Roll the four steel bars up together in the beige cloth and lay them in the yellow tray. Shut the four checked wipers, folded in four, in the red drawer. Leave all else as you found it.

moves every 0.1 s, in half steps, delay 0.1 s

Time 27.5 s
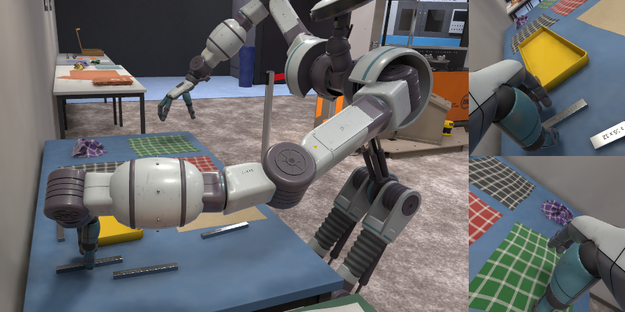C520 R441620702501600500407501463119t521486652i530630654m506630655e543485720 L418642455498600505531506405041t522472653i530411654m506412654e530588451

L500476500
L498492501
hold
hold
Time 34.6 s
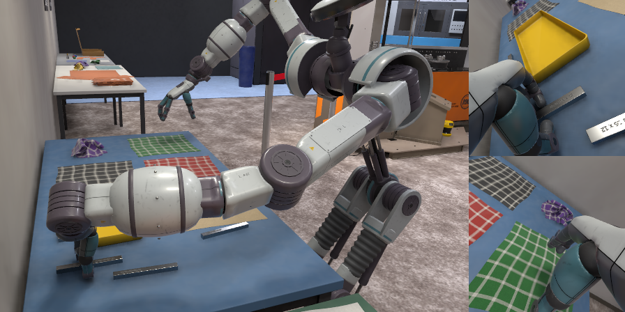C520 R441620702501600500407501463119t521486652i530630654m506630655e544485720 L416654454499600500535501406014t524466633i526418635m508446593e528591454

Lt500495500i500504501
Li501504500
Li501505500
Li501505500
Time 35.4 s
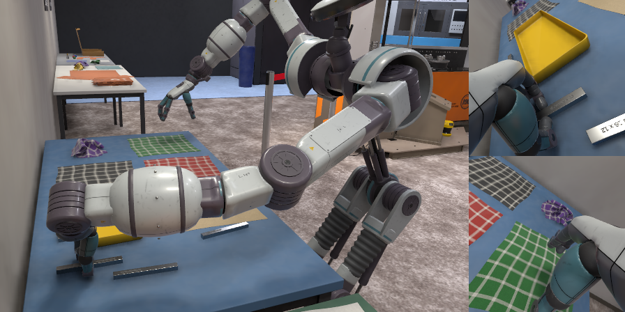C520 R441620702501600500407501463119t521486652i530630654m506630655e543485720 L417654454499600500535501406004t524459633i527424634m508446593e528591454

L500504500t500496500i500499501
Lt500500499i500501500
Lt501497498i501505499m500500497
Lt501493496i501508497m500501496
Lt501491496i501508497
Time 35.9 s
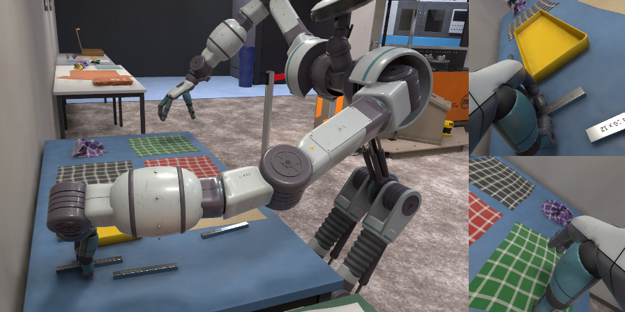C520 R441620702501600500407501463119t521486652i530630654m506630655e544485720 L417654454499600500535501406002t524458632i527425634m509446591e528591454

Lt501490496m500500496
Li501508497m500500496
Lm500500496
Lm500500496
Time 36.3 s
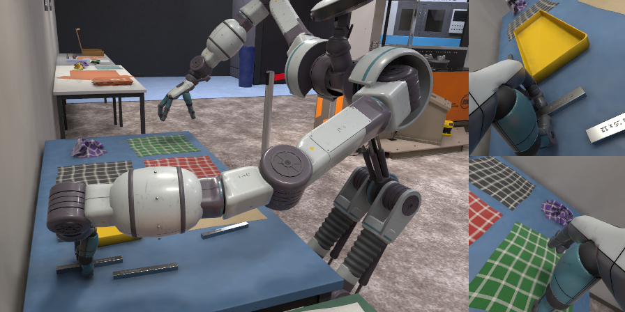C520 R441620702501600500407501463119t521486652i530630654m506630655e544485720 L417654454499600500535501406001t524457632i527425634m509446586e528591454

hold
L500498500m500500496
L500492500
L500484500t501491496m500499497
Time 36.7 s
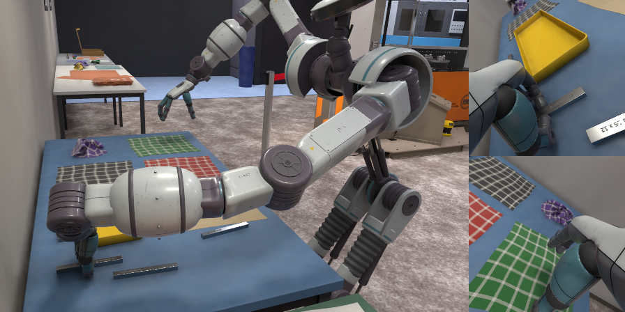C520 R441620702501600500407501463119t521486652i530630654m506630655e544485720 L417654454500600500535500406001t524457633i527425635m509446581e529591454

L500478500
L500476500
L500478500
L500484500t502490496i502509496m500499499
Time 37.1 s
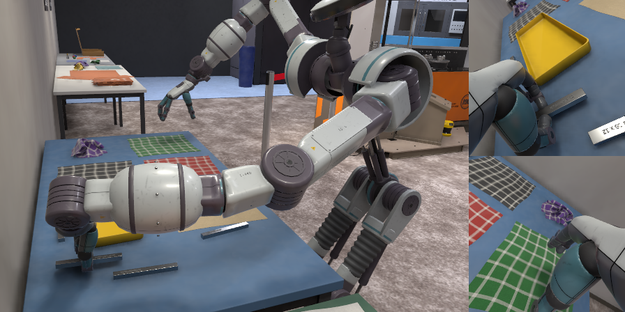C520 R441620702501600500407501463119t521486652i530630654m506630655e544485720 L416649454499600500535500406001t524457633i527425635m509445579e529590453

L500492500
hold
hold
L525498506500502500500
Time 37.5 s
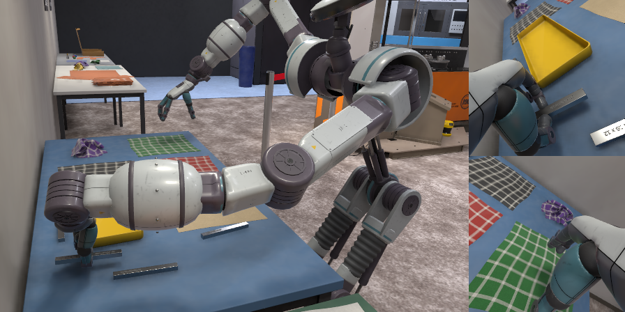C520 R441620702501600500407501463119t521486652i530630654m506630655e544485720 L416648454499600500535500406001t524456633i527425635m509444579e529589453

L553498513500504500500e562526448
L567498510e571528440
L565496511502504499500
L563498512502504499500
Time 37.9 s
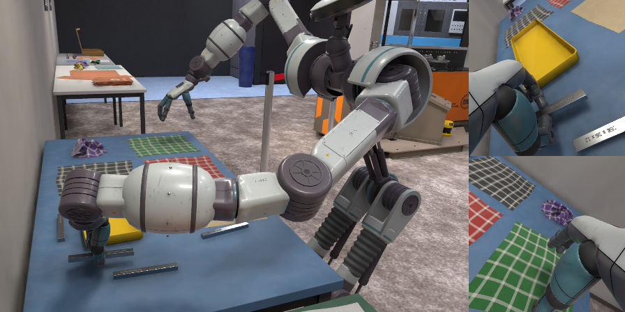C520 R441620702501600500407501463119t521486652i530630654m506630655e544485720 L429648456500600500533500406001t524456633i527425635m509444579e543595442

L560498514502504499500
L561498513502504499500
L560500514
L546504509502502499500
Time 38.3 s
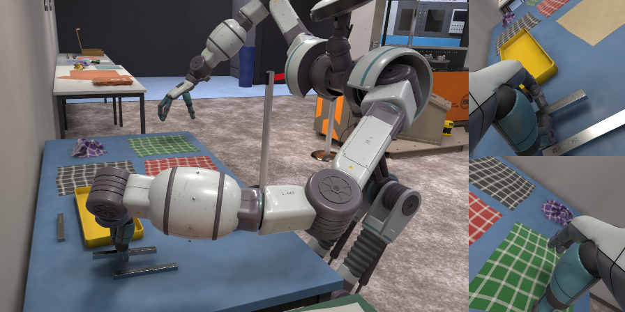C520 R441620702501600500407501463119t521486652i530630654m506630655e544485720 L440648459499600500530500405001t524456633i527425635m509444579e556600435

L532508507e528504484
L520510504
L515514504
L510514502
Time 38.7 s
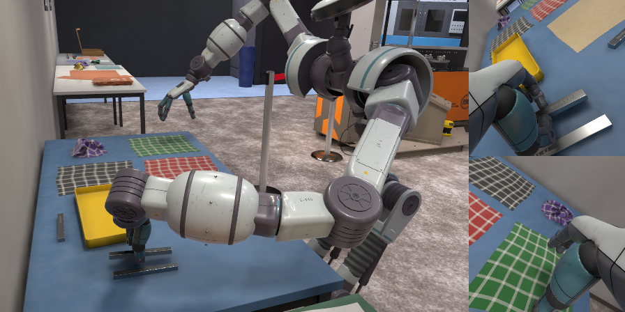C520 R441620702501600500407501463119t521486652i530630654m506630655e544485720 L446650461500600500530500405001t524456633i527425635m509444579e561601432

L504512498
L500510500
L500510500
L500506500
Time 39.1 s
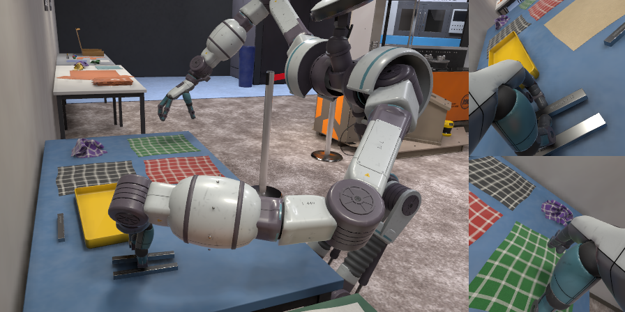C520 R441620702501600500407501463119t521486652i530630654m506630655e543485720 L447653461500600500530500405001t524456633i527425635m509444579e561602433

hold
hold
L499502503
L498498505
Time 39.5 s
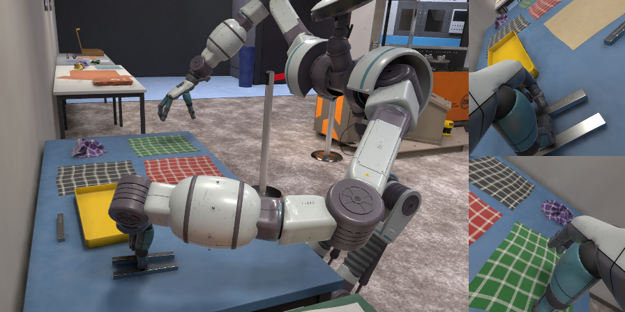C520 R441620702501600500407501463119t521486652i530630654m506630655e543485720 L447653461500600500530500405001t524456633i527425635m509444579e561602433

L498498510
L497500512
L496500511
L497500508
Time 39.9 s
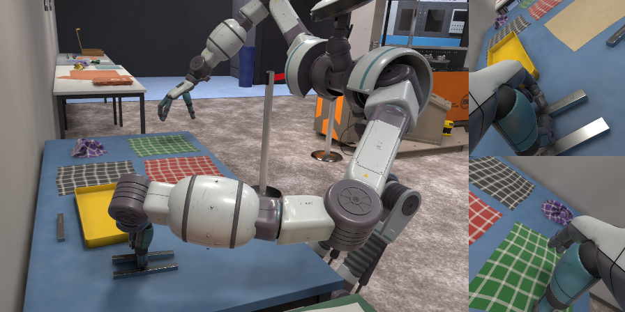C520 R441620702501600500407501463119t521486652i530630654m506630655e543485720 L447653463500600500530500405001t524456633i527425635m509444579e561602433

L498504505
L499506503
L501504502
hold
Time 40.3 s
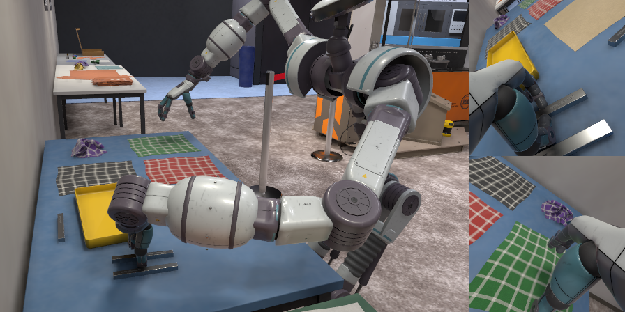C520 R441620702501600500407501463119t521486652i530630654m506630655e543485720 L446654464500600500530500405001t524456633i527425635m509444579e560603434

hold
Lt502491497i501510495
Lt502493497i501508496
Lt501498499i501503499
Lt500500499i501500500
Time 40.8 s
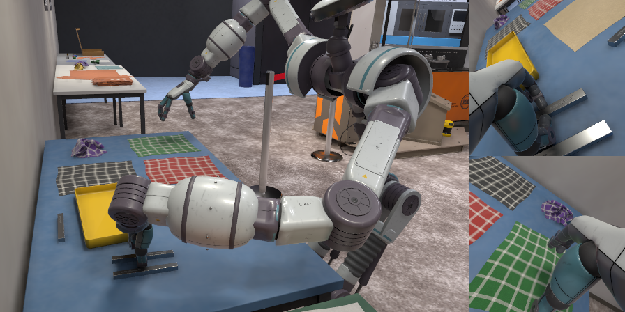C520 R441620702501600500407501463119t521486652i530630654m506630655e543485720 L446654464500600500530500405001t524456633i527425635m509444579e561603434

Lt500501500i500499500
Li500499500
L500502500t500501500i500498500
Lt500503500i499496500
Lt500504500i499495500
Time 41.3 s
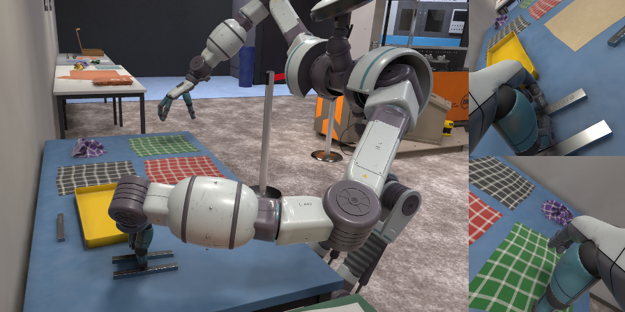C520 R441620702501600500407501463119t521486652i530630654m506630655e543485720 L446654464500600500530500405004t524458633i527423635m509444579e560603434

Lt500504499
Li500497500
Lt500503500
hold
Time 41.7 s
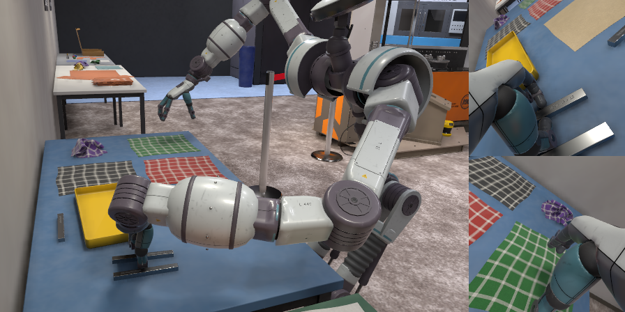C520 R441620702501600500407501463119t521486652i530630654m506630655e543485720 L446654464500600500530500405010t524462632i527419634m509444579e560603434

Li500499501
Lt501500501i500500501
hold
L500498500t500504500i499496501m500501503
L500488500t500508501i498492501m500502508
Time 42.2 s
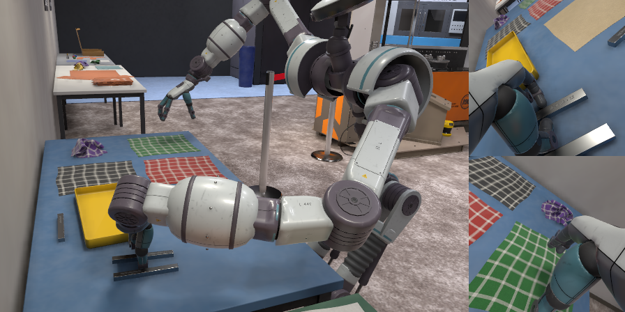C520 R441620702501600500407501463119t521486652i530630654m506630655e543485720 L446654464500600500530500405012t524463633i527418635m509444579e561603434

L499476498t500511501i498487500m500502509
L499468498t500512501i498491501m500501509
L500466500t500507500i499497499m500499506
L500466500t500503499m500499504
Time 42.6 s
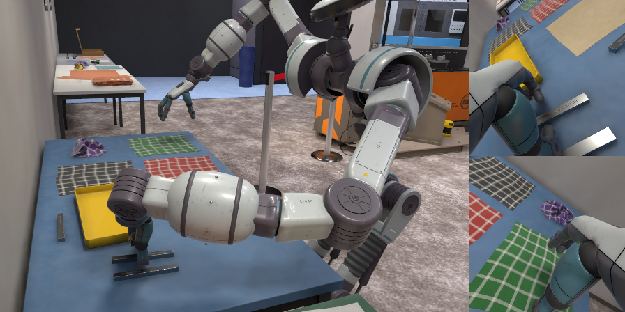C520 R441620702501600500407501463119t521486652i530630654m506630655e543485720 L446648464500600500530500405030t524477634i524406636m509446590e560601433

L500470500t500500499
L500482500m500500501
Lm500500501
hold
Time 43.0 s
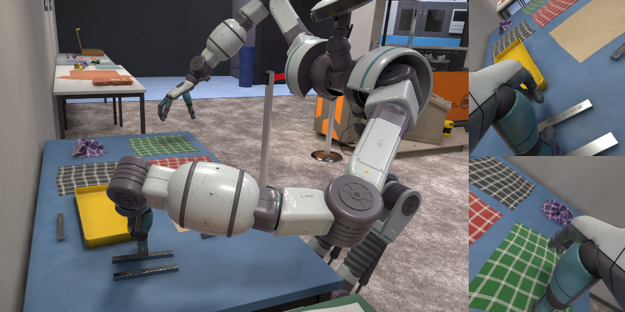C520 R441620702501600500407501463119t521486652i530630654m506630655e543485720 L446644464500600500530500405029t524476633i524407635m509446593e560600432

hold
L501500493t498503506i499497506e504492494
L504498485t496507512i498497509
L507496481t497509516i497492515
L506496484t499508513i498490514
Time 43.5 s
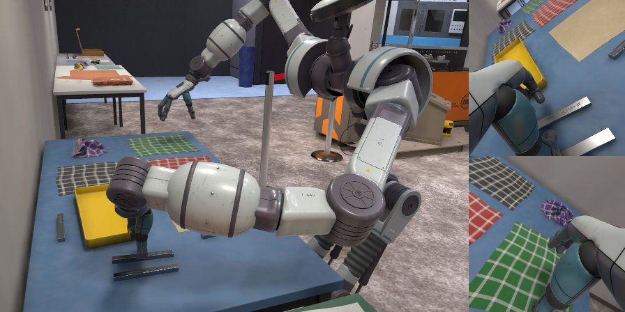C520 R441620702501600500407501463119t521486652i530630654m506630655e544485720 L447644462500600500530500405039t521483645i522402646m509446593e561598431

L505498482t501510508i500492508
L505498482t502510503i500489503
L505498482t501507501i500492501
L504496485t501505500
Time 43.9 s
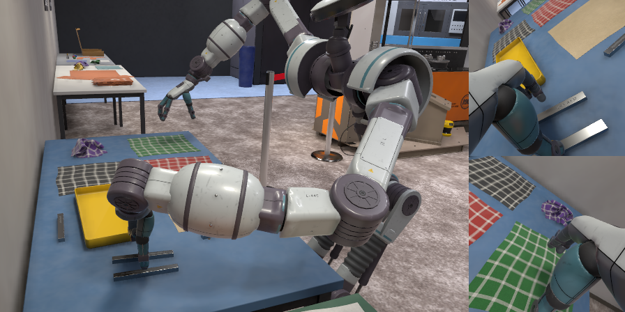C520 R441620702501600500407501463119t521486652i530630654m506630655e544485720 L448643458500600501530501405057t523495653i521388654m509446593e562598430

L502498490t500503500
Lt499502500
hold
Lt499500500
hold
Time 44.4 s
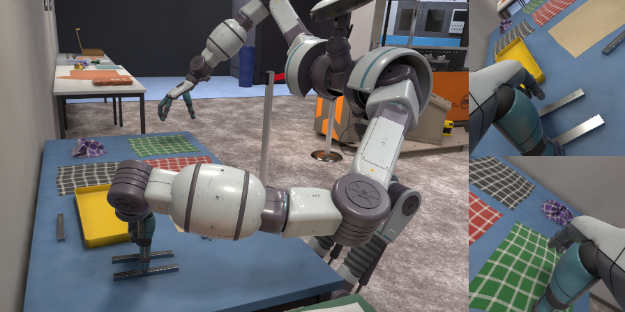C520 R441620702501600500407501463119t521486652i530630654m506630655e544485720 L449643457500600500530500405061t522498653i521386655m509446593e562598430

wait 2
L503504496
L505510496500502500500
L504514494
L503514496
